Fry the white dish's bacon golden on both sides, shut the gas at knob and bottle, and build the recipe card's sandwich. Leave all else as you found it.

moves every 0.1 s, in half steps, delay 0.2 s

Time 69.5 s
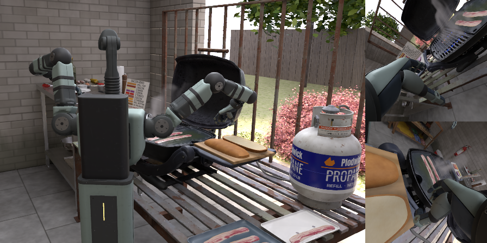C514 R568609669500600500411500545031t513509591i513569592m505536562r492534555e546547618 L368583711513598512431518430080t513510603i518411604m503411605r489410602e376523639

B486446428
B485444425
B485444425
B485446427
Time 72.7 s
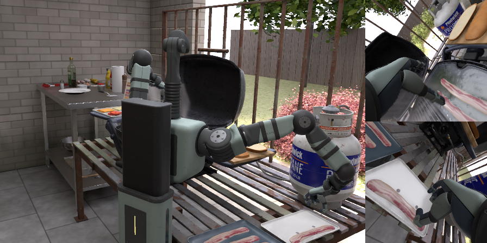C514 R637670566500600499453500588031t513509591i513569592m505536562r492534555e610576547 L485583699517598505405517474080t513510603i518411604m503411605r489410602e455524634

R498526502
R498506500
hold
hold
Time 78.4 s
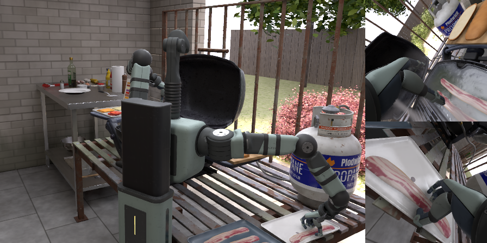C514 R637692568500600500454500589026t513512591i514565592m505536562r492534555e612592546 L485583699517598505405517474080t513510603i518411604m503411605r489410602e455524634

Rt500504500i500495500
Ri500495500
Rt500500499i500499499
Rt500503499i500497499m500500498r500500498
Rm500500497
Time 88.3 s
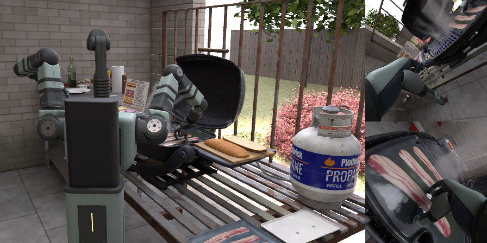C514 R501635694500600500436500577031t513508592i513569592m505536559r492535552e490540643 L345583687511598513437518424080t513510603i518411604m503411605r489410602e358524616

hold
Rr500500501
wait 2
R500496498 L500496498
R500490498e497494505 L500490498e498492502
R500480498e497484505 L500480498e499482504
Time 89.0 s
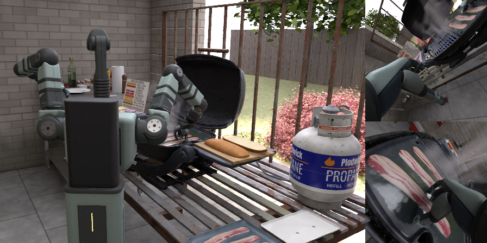C514 R501635694500600500436500577031t513509591i513569592m505536562r492534555e490540643 L345583687511598513437517424080t513510603i518411604m503411605r489410602e358523616

R500470498e499472504 L499470496e501470504
R500462498e500464502 L499464496e501462504
R500454498e500458500 L500454498e498458502
R500448498e499454496 L500446498e498458498
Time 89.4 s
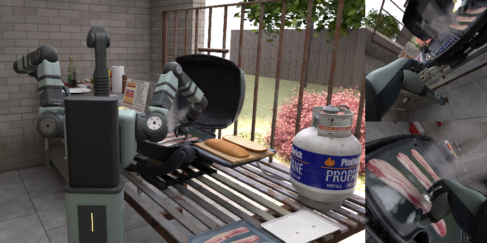C514 R501630694500600500436500577031t513509591i513569592m505536562r492534555e490534643 L345578687511598513437518424080t513510603i518411604m503411605r489410602e358517616

R500448498e497456496 L500448498e498458498
R500454498e500460500 L502456498e498460502
R500458498e500462502 L500460498e498460502
R500458498e500460502 L500458498e498460502
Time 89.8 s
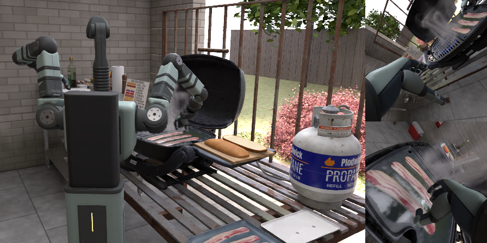C514 R501619693500600500436500577031t513509591i513569592m505536562r492534555e489524642 L345567687511598514437518424080t513510603i518411604m503411605r489410602e358508615

R500458498e500460502 L500456498e498460502
R500460498e500462502 L499460496e501460504
R500458498e500462502 L501460496e500460502
R500458498e500462502 L502460498e498460502
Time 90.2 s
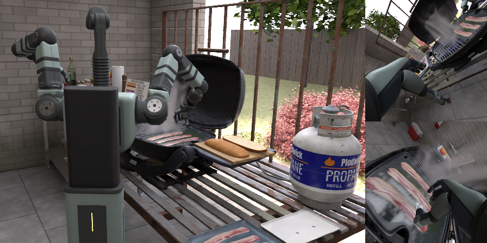C514 R501609694500600500436500577031t513509591i513569592m505536562r492534555e489515642 L345557687511598514437518424080t513510603i518411604m503411605r489410602e358499615

R502460498e501462504 L500460498e499460504
R502460498e503462504 L500460498e499460504
R500458498e502460502 L500458498e499460504
R500456498e500460500 L499456496e498460502
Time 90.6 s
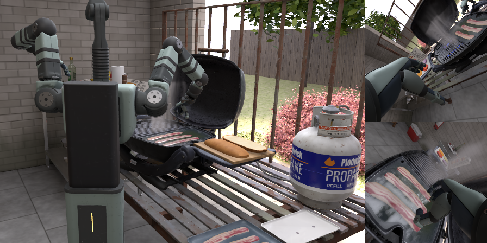C514 R501600694500600500436500577031t513509591i513569592m505536562r492534555e490506643 L345548687511598513437518424080t513510603i518411604m503411605r489410602e358490615

R500460498e500462502 L499460496e499460504
R500458498e500460502 L500458498e499460504
R500456498e500460502 L500456498e498460502
R500460498e500462502 L500458498e498460502
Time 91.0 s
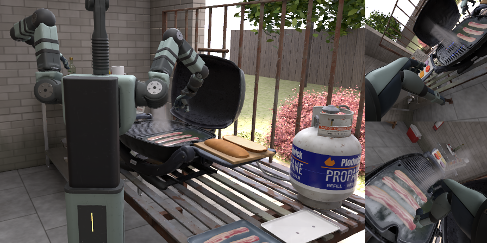C514 R501593694500600500436500577031t513509591i513569592m505536562r492534555e490497642 L345541687511598513437518424080t513510603i518411604m503411605r489410602e358481615

R500460498e500462502 L499458496e499460504
R499460496e500462502 L501460496e501460504
R499458496e500462502 L502460498e501460504
R500462498e501464504 L500464498e499460506
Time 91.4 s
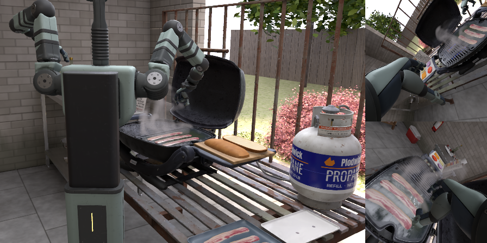C514 R501584694500600500436500577031t513509591i513569592m505536562r492534555e490488642 L345531687511598513437518424080t513510603i518411604m503411605r489410602e358472615

R500470498e503468508 L500472498e499462508
R500482498e503480508 L500482498e499476506
hold
hold
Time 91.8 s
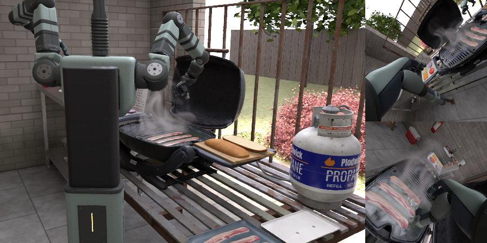C514 R501576694500600500436500577031t513509591i513569592m505536562r492534555e490481643 L345525687511598513437518424080t513510603i518411604m503411605r489410602e358464616

hold
hold
hold
hold
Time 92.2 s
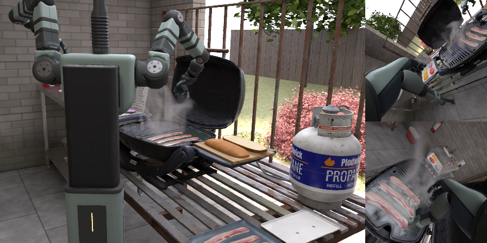C514 R501576694500600500436500577031t513509591i513569592m505536562r492534555e490481643 L345524687511598513437518424080t513510603i518411604m503411605r489410602e358464616

Li499500500m500504500r500501500
Li498500500m500524497r500515501
Li496500500m501545480r500540492
Li496500500m501546466r502554468
Lm501530461r502541454
Lm501511475
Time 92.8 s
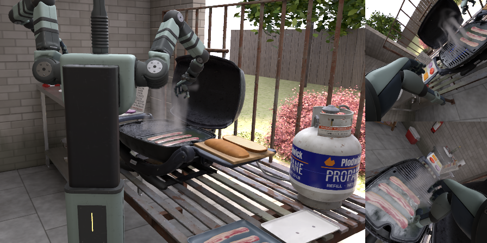C514 R501576694500600500436500577031t513509591i513569592m505536562r492534555e490481643 L345524687511598513437518424070t513510603i515411604m504444596r489436600e358464616

hold
Lm501501496r500500494
hold
Rt500499502i500502503m500500503
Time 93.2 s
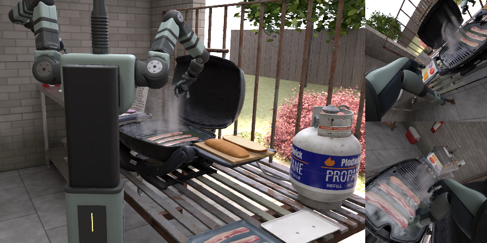C514 R501576694500600500436500577031t513509591i513569592m505536562r492534555e490481643 L345524687511598513437518424060t513511603i513412604m505463563r491467556e358464616

Rt502495509i501508510m499503517
Rt502488512i504515512m499519534
Rt499483510i505515509m500540539
Rt500487505i505511503m501544527
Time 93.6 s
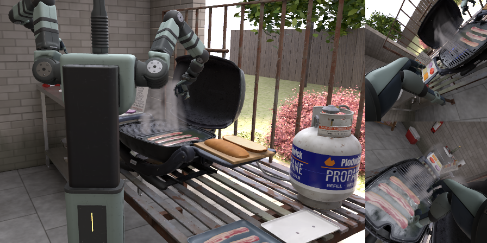C514 R501576694500600500436500577049t515501601i515582603m504543587r492534555e490481643 L345524687511598513437518424060t513511603i513412604m506464563r491467556e358464616

Rt499492501i504504501m501538511
Rt499497499i502502500m501521501
hold
hold
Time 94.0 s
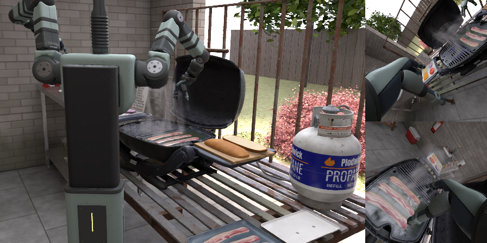C514 R501576694500600500436500577080t513490604i520589604m505586606r492534555e490481643 L345524687511598513437518424060t513511603i513412604m506464562r491467556e358464616

R484504487503494506500t500505501i500499500m500499499 L507520495502508498500t500499500i500502500
R465512475506486509500t500509501i500495501m500495500 L515546493502518498500t500496501i500505501e478508516
R448520466509478515500t500512501i500492501m500492500 L523570492501528496500t500492501i500508498e466514526
R436524460509474519500t500513501i500490501m500490501 L529586491501534494500t500491498i500508493e462522541
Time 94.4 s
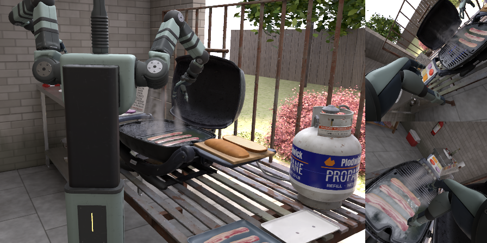C514 R497578691496600502433496574080t513494604i520588605m506587605r492534555e491481643 L347529687513598513433519429056t513509604i513416606m506464562r491467556e356465617

R430526457510472521500t500512500i500490500m500489500 L531594493503536493500t500489492i500508489e454530542
R430526457512470522500t500506500i500489500m500488500 L533594492503536495500t500489488i500507487e455536548
R430526457512470522500t500505500i500489500m500490500 L533594490503536495500t500491489i500503494e456542552
R432526457512472520500t500504500i500495500m500495500e535536516 L533592488503536493500t500496494i500503495e454548554
